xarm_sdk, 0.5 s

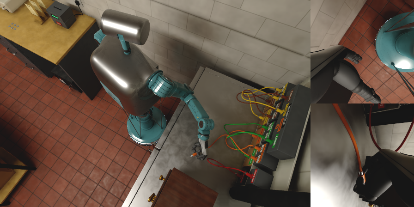R -60 -590 1106, -61 20 -77, -31 -95 0, 4, tips 18 33 106, 18 59 108, 7 44 64. L 93 230 657, -75 -4 -66, -65 -16 75, 96, tips 15 12 123, 21 -106 124, 4 -106 125. Base. Camera -298 -560 2282, 25 30 -92, 70 -71 -5
right.set_servo_cartesian([-60.4, -589.7, 1106.3, 179.8, 39.9, -18.4])
right.set_gripper_position(34)
right.move_thumb(18.4, 32.9, 106.3)
right.move_index(18.1, 59.4, 108.2)
right.move_middle(6.6, 44.2, 63.6)
left.set_servo_cartesian([93.0, 230.2, 657.5, 131.4, 5.3, -82.3])
left.set_gripper_position(850)
left.move_thumb(15.2, 12.0, 123.1)
left.move_index(21.2, -105.7, 124.2)
left.move_middle(4.1, -106.2, 125.3)
base.move(0.0, 0.0, 0.0)

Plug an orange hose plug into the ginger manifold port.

right.set_servo_cartesian([-72.3, -599.0, 1143.7, 174.1, 29.7, -29.6])
right.set_gripper_position(0)
right.move_thumb(19.4, 47.9, 98.3)
right.move_index(21.1, 44.4, 99.2)
right.move_middle(6.6, 44.6, 62.9)
left.set_servo_cartesian([93.0, 230.3, 657.5, 131.4, 5.3, -82.3])
base.move(0.1, -0.2, 0.0)
